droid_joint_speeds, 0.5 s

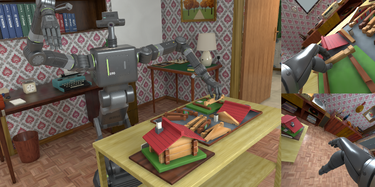R joints 123 56 -60 82 -97 113 -156, 431 -373 1338, 0 0 -100, 100 0 0, 96, tips 15 -12 123, 21 106 124, 4 106 125, -13 107 122, -28 104 102. L joints 58 106 -88 108 41 -15 58, 362 570 881, 20 4 -98, -95 -22 -20, 13, tips 15 -32 124, 24 -61 126, 6 -61 125, -10 -42 56, -22 -42 51. Torso joints 293. Base. Camera 1613 -444 1445, -89 34 -31, 38 92 -7

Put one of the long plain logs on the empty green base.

[0.00, 0.00, 0.00, 0.00, 0.00, 0.00, 0.00, 0.00, 0.000, 0.000, 0.000, 0.000, 0.000, 0.000, 0.000, 0.000, 0.000, 0.000, 0.000, 0.000, 0.000, 0.000, 0.000, -0.24, -0.03, 0.22, -0.05, 0.31, 0.01, -0.25, 1.00, 0.000, 0.000, 0.000, 0.000, 0.000, 0.000, 0.000, 0.000, 0.000, 0.000, 0.000, 0.000, 0.000, 0.000, 0.000, 0.000, 0.000, 0.000, 0.000]
